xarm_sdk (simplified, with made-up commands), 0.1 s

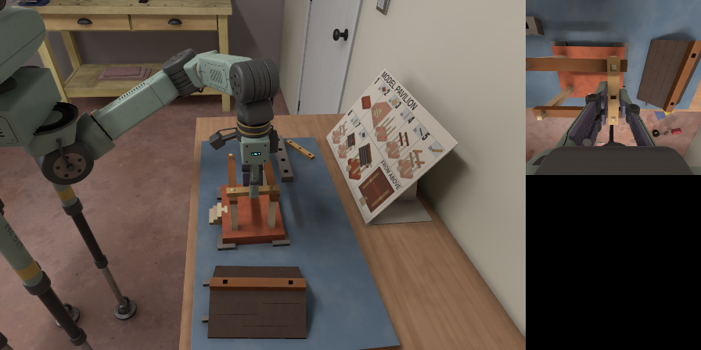R 668 -145 183, 1 0 -100, 1 -100 0, 17. Base. Camera 614 -676 670, 11 76 -65, 99 -11 3
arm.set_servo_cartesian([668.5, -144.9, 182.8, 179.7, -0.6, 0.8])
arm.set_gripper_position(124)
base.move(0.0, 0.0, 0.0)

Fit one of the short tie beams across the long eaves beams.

arm.set_servo_cartesian([669.3, -144.3, 172.8, 180.1, -0.3, 0.8])
arm.set_gripper_position(1)
base.move(0.1, 0.0, 0.0)
